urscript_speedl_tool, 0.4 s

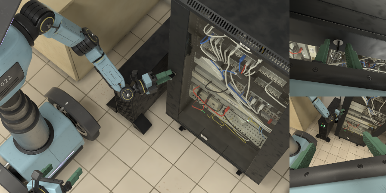R -297 1532 431, 41 51 75, 89 -39 -23, 110. L 68 1917 970, 91 -1 41, -1 -100 1, 36. Camera 2543, -2 91 41, 100 2 0

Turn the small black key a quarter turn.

speedl(in_tool([0.000, 0.000, 0.000, 0.00, 0.00, 0.00]), a=5) # right
rq_move(0) # right
speedl(in_tool([0.005, 0.002, 0.000, 0.00, 0.00, 0.00]), a=5) # left
rq_move(255) # left
